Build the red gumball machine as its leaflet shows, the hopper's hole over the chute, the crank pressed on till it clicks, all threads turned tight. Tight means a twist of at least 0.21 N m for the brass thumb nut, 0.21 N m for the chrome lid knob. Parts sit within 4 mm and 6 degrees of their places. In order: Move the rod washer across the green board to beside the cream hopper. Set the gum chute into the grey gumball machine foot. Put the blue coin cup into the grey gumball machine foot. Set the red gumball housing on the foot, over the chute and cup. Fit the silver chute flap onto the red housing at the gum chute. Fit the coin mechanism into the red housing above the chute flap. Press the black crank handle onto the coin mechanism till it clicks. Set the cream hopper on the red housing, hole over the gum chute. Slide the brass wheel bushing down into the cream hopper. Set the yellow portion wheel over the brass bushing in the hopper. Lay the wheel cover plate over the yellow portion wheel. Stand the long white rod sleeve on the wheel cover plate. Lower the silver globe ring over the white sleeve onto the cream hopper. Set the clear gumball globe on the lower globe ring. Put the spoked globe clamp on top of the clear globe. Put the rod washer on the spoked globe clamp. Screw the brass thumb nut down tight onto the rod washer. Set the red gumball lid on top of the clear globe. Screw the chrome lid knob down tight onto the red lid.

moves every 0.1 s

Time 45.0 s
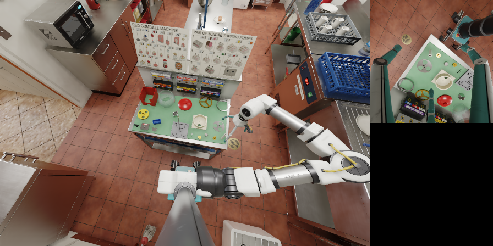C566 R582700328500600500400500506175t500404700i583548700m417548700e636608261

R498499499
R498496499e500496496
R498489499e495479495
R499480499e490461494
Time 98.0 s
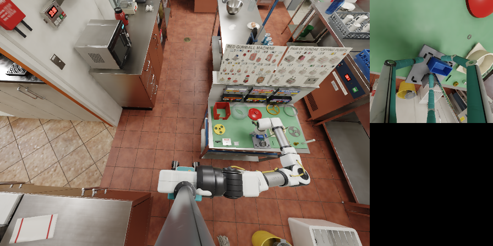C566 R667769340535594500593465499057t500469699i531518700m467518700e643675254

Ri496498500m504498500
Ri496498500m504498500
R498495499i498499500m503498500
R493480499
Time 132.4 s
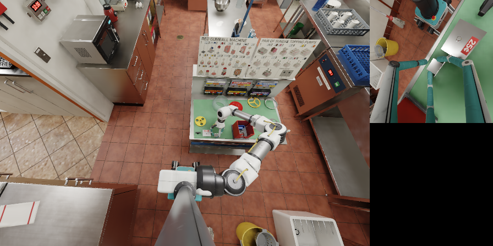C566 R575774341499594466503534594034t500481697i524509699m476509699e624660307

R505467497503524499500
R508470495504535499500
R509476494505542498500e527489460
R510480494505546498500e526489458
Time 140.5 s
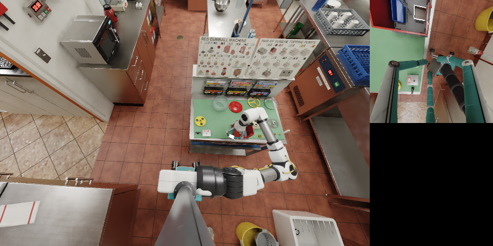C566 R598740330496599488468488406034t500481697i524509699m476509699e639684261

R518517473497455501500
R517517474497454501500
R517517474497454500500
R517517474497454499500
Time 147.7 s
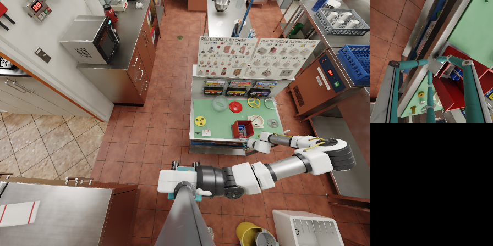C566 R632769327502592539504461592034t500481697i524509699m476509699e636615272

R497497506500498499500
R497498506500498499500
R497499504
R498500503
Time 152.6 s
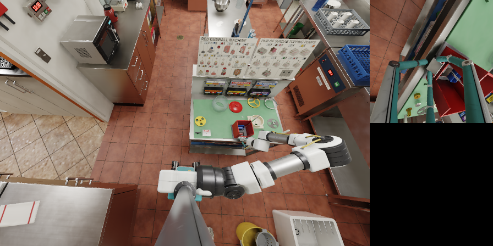C566 R631770330501592539500461592034t500481697i524509699m476508698e636616275

Rt500490502i500505500m500506500
Rt500488502i504507501m496508501
Ri504507501m496508501
Ri503507501m496507501
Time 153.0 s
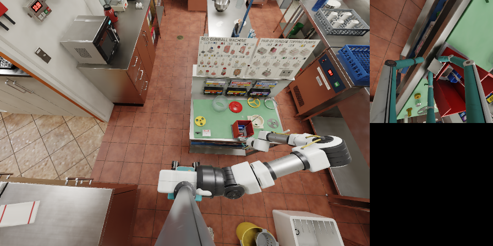C566 R631770329501592539501461592047t500469699i527513699m474512699e636617276

Ri502506500m496508501
Ri502506500m496508501
R499497497m496509501
R499492485m495509501
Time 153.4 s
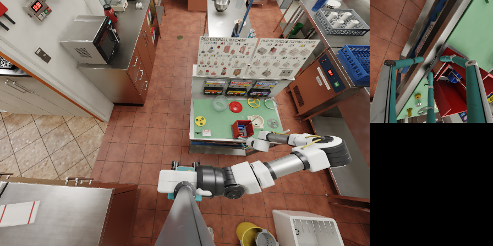C566 R631770329501592539501461592052t500468699i530517699m473513699e636617275

R498488474501502500500i499502500m495509501
R495484472500507502500i498501500m497506501
R490481478499514506500i498497500m501498500
R486475491497525510500m503495500
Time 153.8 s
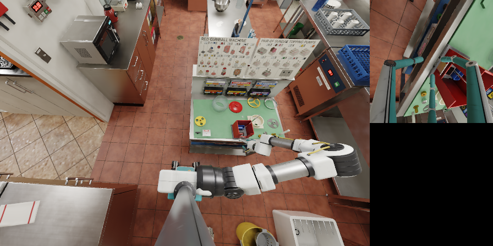C565 R630766322502592539507461592057t500468699i529519700m469521700e637613267

R482470501496534514500t500494500i504500500m498498500
R480466507496540515500t500488500i510504500m492503500
R480468507497538514500i509505500m491504500
R485478505498526510500
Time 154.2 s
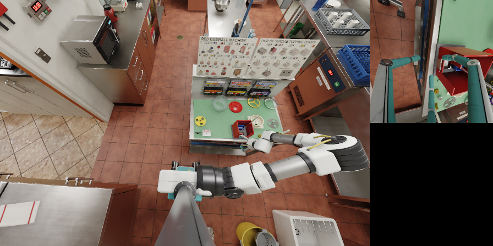C566 R625756322502594534548469582072t500457699i537521700m464521700e629602272

R492488502499514506500
hold
hold
R499499499
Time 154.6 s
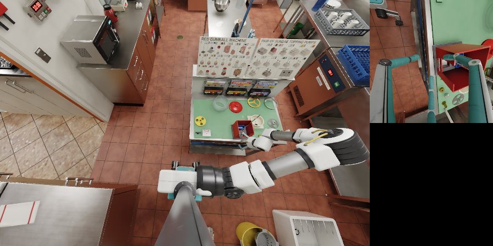C566 R624754323501594533559473576075t500456699i538522700m462522700e626598276

hold
hold
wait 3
B499499500
B492494500
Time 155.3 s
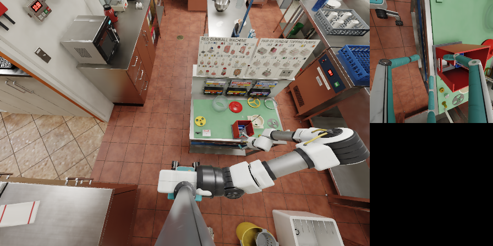C566 R624754323501594533559473576075t500456699i538522700m462522700e626598276

B482486500
B470476501
B461469501
B455463500
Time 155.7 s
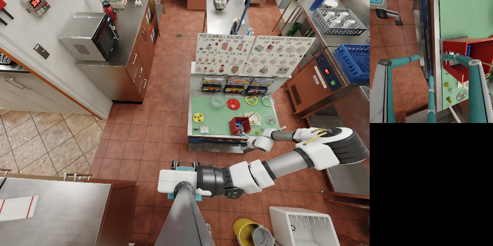C566 R627753322502594533559473576075t500456699i538522700m462522700e630598276

B452461500
B452462501
B455466501
B461471500
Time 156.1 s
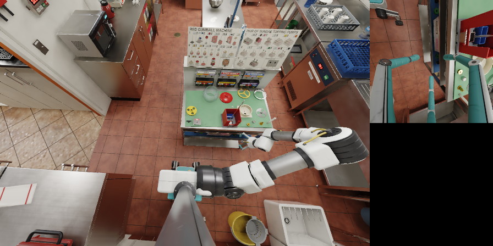C565 R624754323501594533559473576075t500456699i538522700m462522700e625598277

B470478500
B481486500
hold
hold
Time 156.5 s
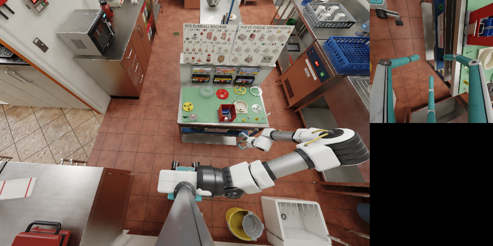C565 R621754324501594533559473576075t500456699i538522700m462522700e623598277

hold
hold
hold
hold
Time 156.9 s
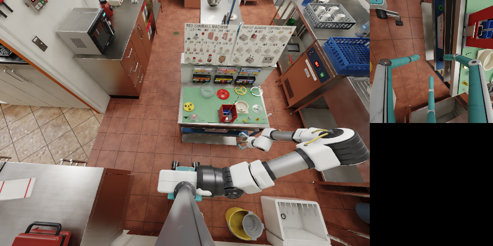C566 R623753323501594533559473576075t500456699i538522700m462522700e626598276

hold
hold
hold
hold
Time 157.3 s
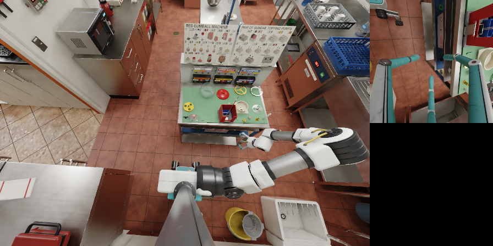C566 R623754323501594533559473576075t500456699i538522700m462522700e626598276

R497499499501501501500
R492501500506504506500
R486503500511509512500
R481505500516512516500
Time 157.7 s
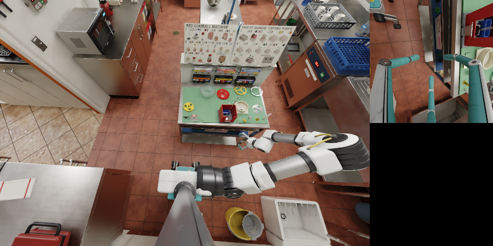C566 R622754323498593537563472572075t500456699i538522700m462522700e631601268

R478507501518513519500
R475508503518512521500
R473509505517512522500
R470510507517513525500e517555456
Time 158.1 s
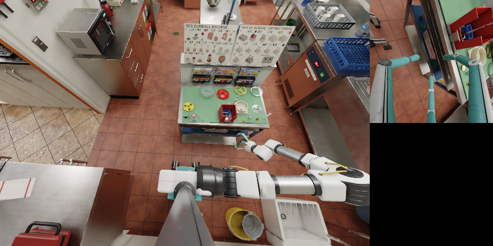C566 R614756326485582556579476557075t500456699i538522700m462522700e641618245

R465511508518515530500
R462512510519517535500
R461513511517519539500
R460513513513519542500
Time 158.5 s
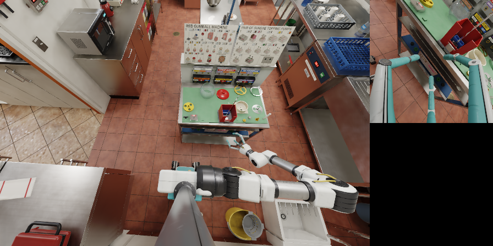C565 R602759331470560574592499538075t500456699i538522700m462522700e645637239

R460511515508519544500
R460510517503518544500
R461508518498518544500
R462507520494517544500
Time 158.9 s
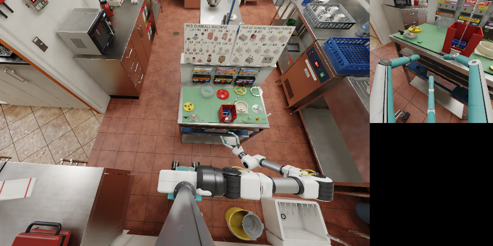C566 R589761337462539584588543520075t500456699i538522700m462522700e646654244

R463505521490517543500
R465504522486516542500
R467503522483516540500
R468502522480516539500
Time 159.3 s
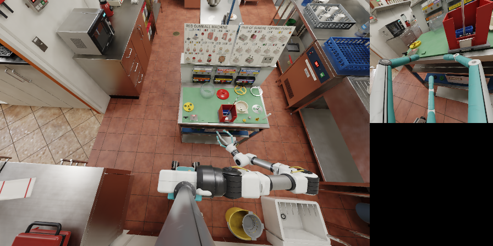C566 R578763344461532586560580497075t500456699i538522700m462522700e645666248

R470500522478517537500
R471499522476518535500
R473498522475519533500
R474497522474520531500
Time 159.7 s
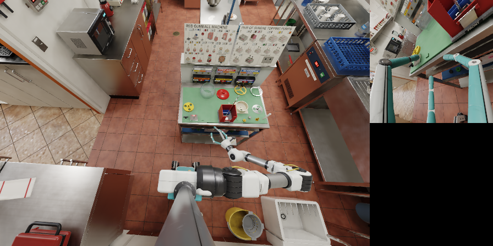C566 R569763351464539585520592466075t500456699i538522700m462522700e644672251

R475497522473522530500
R475495522473523529500
R476496522473525528500e495514517
R476496521473526526500
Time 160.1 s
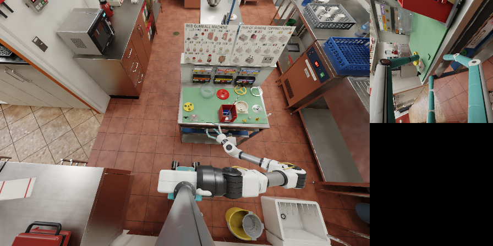C566 R562763359469553579478577440075t500456699i538522700m462522700e643677255

R477497521473528525500
R477498520473529524500
R477498520473530523500
R477498520474531522500
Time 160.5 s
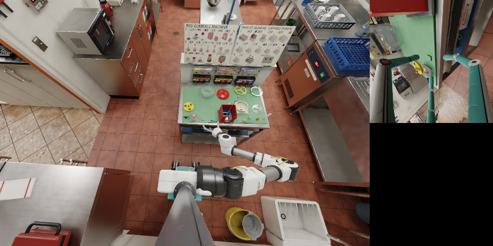C566 R556763366475567570440546435075t500456699i538522700m462522700e640682264

R477497520475533521500
R477497520475534520500
R477496519476536518500
R477496520476537517500
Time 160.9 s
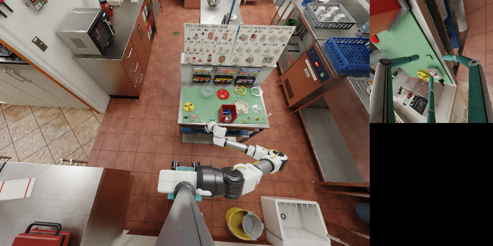C566 R550763372482580558412512455075t500456699i538522700m462522700e634689277

R477496520477537515500e472514547
R477495520477538514500
R478494521478539513500
R478494521478540512500
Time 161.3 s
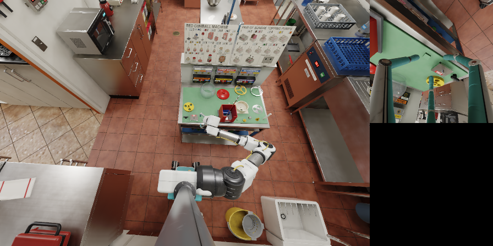C566 R543763378489590542401489496075t500456699i538522700m462522700e624694292

R478495520478541510500
R478494520478541509500
R479494520478542507500
R479493520479542505500e457498542
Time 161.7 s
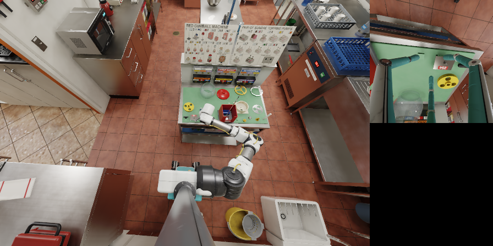C566 R537762383493597522412483544075t500456699i538522700m462522700e610698306

R479494519479542503500e455494541
R480493519479542501500
R480494519479543499500
R480496519480543497500
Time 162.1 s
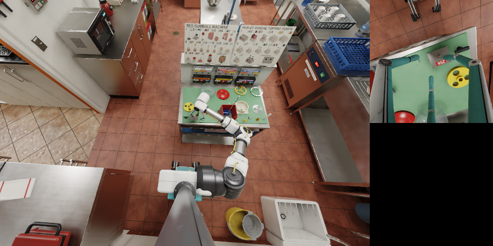C566 R532761388496600501443497582075t500456699i538522700m462522700e595696319

R479499519480543494500
R480506518481540492500
R482516517483536491500
R486520512487528492500
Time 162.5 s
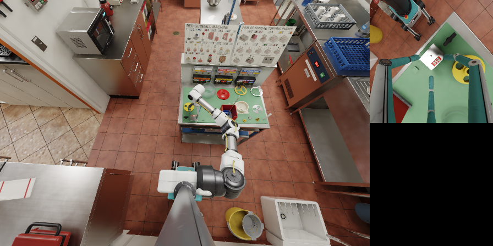C566 R526763393499598479486520597075t500456699i538522700m462522700e575694329

R492515507
R497507501498508497500
hold
hold
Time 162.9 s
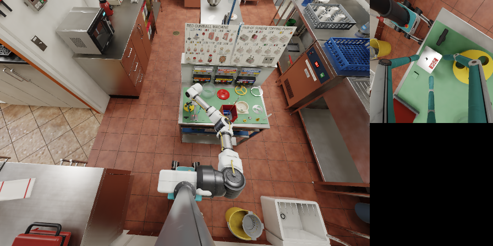C566 R525767394500596473501527596075t500456699i538522700m462522700e567693331

hold
hold
hold
R500509499
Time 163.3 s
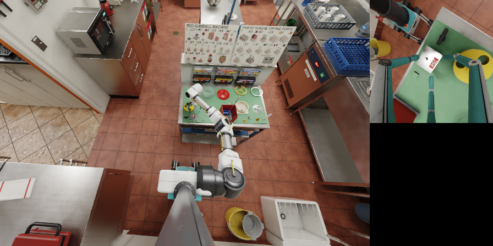C566 R525767394500596474502526596075t500456699i538522700m462522700e567693331

R501519499
R500525499
R500523500
R499515499500500500500
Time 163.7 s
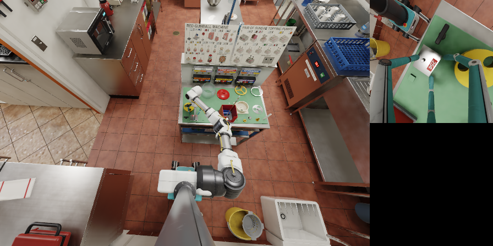C566 R525775394500596473502527596075t500456699i538522700m462522700e565695330

hold
hold
Rt500503500i498498500m503499500
Rt500508500i493496500m508496500
Rt500512500i490494500m511494500
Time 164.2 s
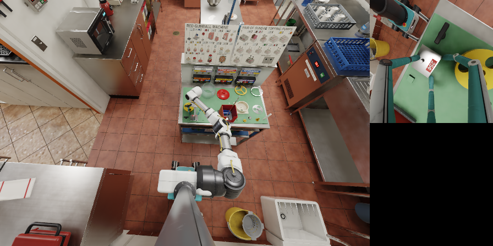C566 R525776394500596473502527596069t500459699i535520700m464521700e564695330

Rt500512500i490494500m511494500
Rt500502500i499499500m501499500
Rt500507498i492494497m508494497
Rt500514496i483489494m517488494
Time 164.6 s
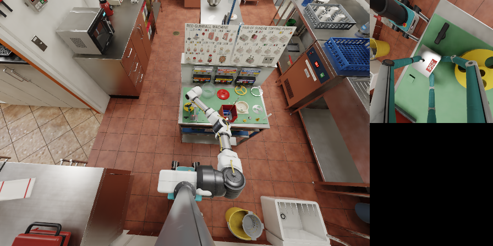C566 R525776395500596473502527596058t500463700i529518699m472518700e564695331

Rt500520495i477485493m523485492
hold
Rt500523495i485485495m516485495
hold
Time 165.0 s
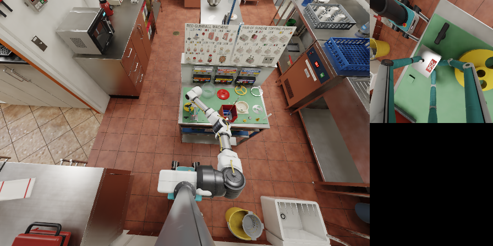C566 R525776395500596473502527596042t500463699i516516696m485516696e564695331

hold
hold
R501486499501500501500
R503472498503499502500
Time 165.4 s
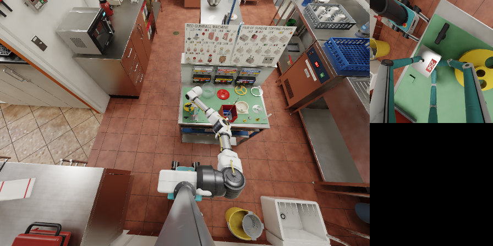C566 R525774394499596473501527596040t500463699i514516696m487516697e565695330

R513458495508499506500e549498491
R523450492514499510500e572501479
R535444487520498514500
R543439485524498518500
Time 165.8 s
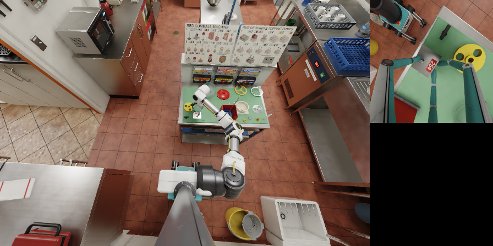C566 R532759393489599490498510599040t500463699i514516696m487516697e585696324

R549437483527498519500
R552438482527500518500
R555442482527503515500
R557446482526506511500
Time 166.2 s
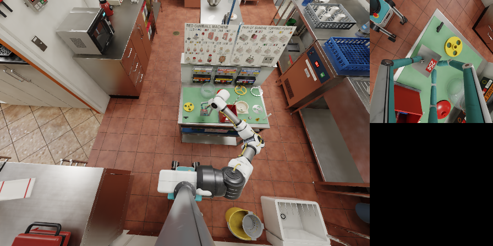C566 R547740391470593520500479598040t500463699i514516696m487516696e613696304

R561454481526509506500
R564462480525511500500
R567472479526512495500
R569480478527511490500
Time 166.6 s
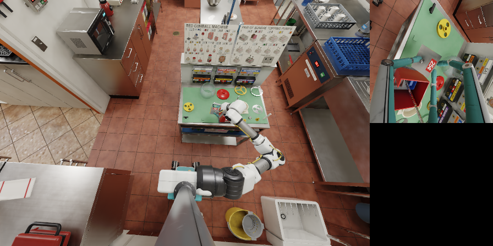C566 R566729388472584546510455589039t500463699i514516696m488516696e632690279

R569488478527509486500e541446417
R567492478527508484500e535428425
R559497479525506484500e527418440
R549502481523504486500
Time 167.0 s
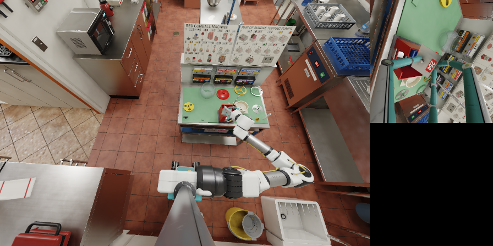C566 R593725383494567574509426567036t500464699i511515696m490516696e644671254

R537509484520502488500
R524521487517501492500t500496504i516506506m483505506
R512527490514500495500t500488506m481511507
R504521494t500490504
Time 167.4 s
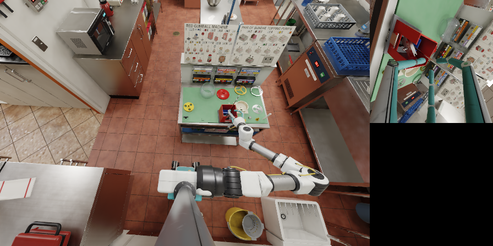C566 R602729380501553584503416553034t500475699i520511699m481511699e646657248

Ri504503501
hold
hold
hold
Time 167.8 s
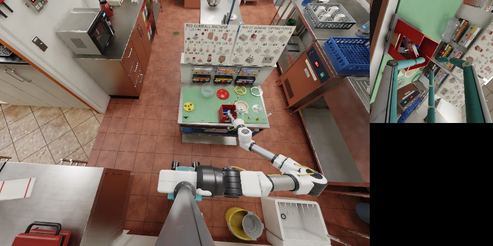C566 R603732379501550586502414550042t500472700i523514700m476514700e646659248

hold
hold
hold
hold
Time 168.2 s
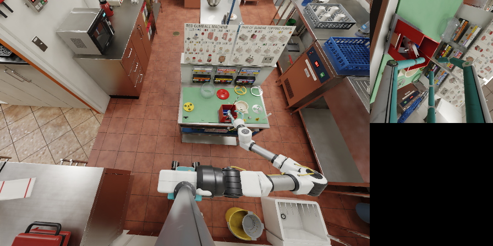C566 R603732379501550586502414550042t500472700i523514700m476514700e646659248

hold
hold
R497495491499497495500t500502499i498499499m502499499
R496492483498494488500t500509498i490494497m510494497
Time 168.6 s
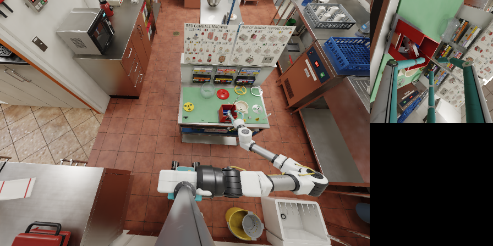C566 R602732379501550586501414550041t500473700i523513699m477514699e646658248

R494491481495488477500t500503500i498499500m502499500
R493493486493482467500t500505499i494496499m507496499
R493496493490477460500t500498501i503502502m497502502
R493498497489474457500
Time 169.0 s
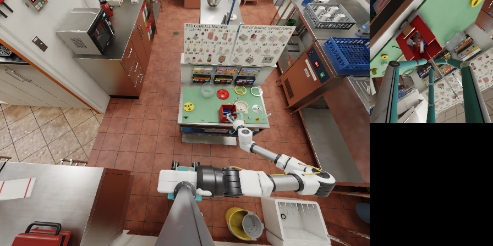C566 R601730374503557582460425553030t500478699i518510699m482511699e647651248

R493499499489473456500i504502501m496502501
R493500500488471456500t500499500
R493501501488470457500
R493500502487469458500
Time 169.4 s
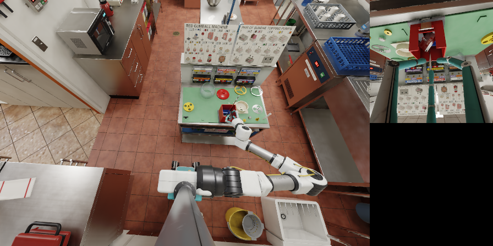C566 R600731374507565576417462540035t500476699i521512699m479512700e646659248

R494500502487469459500
R493500502486468460500
R494501501485467460500
R494500502485466461500
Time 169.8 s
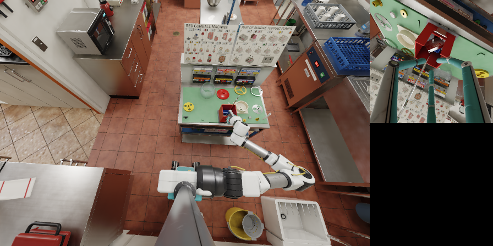C566 R599732374512572569401508509035t500476699i521512699m479512700e644671251

R495501502484465463500
R495500502484464464500
R496500502483463465500
R496500502483463466500
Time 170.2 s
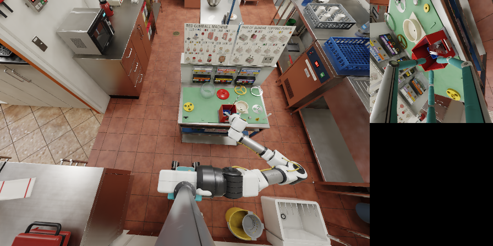C566 R598733374515577562413540472035t500476699i521512699m479512700e643676258

R497501503482462467500
R498501503482462468500
R498501504482461469500
R498500504481460470500
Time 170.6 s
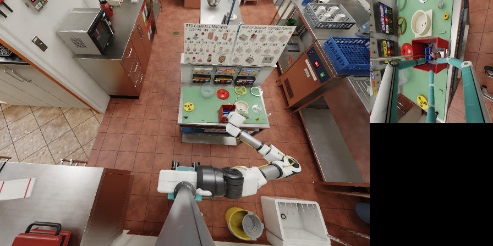C566 R598734375520582553452555432035t500476699i521512699m479512700e641679266

R499501504480460471500
R499501504480459472500
R501503505479459474500
R501504506479459475500
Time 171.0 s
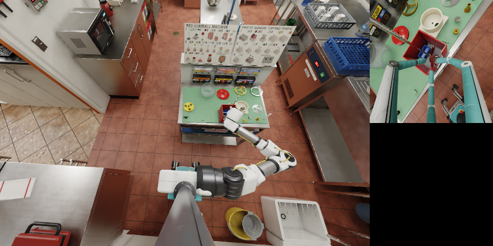C566 R599735376525587543512541410035t500476699i521512699m479512700e638680274

R504510508480462478500
R504515509483467482500
R506520510488478488500
R506522509
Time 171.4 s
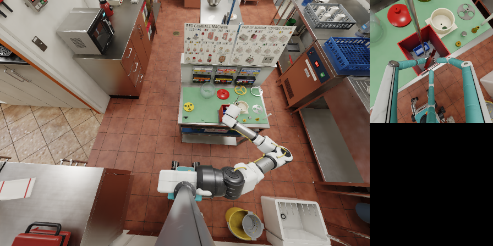C566 R601741379528589536548519414035t500476699i521512699m479512700e636681280

R505516506
hold
hold
hold
hold
